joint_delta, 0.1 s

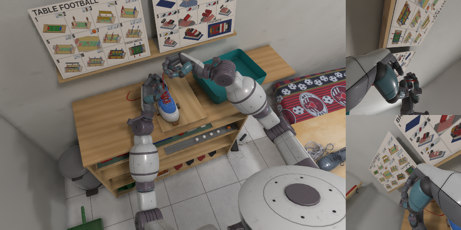R joints 88 27 -32 109 61 -51 86, 795 66 1160, 0 99 -17, 100 0 1, 0, tips 24 50 134, 28 65 137, 8 56 79. L joints 61 15 -14 98 149 -28 11, 800 80 1102, -14 -64 76, -99 7 -12, 7, tips 24 -39 133, 26 -77 136, 9 -54 93. Torso joints 315. Base. Camera 176 271 1826, 51 -20 -84, -37 -93 0

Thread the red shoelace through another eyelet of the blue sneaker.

Rt501510495i502489494m500500500 L500500500500500500500501t500500499i500500500m499500500 B500500500
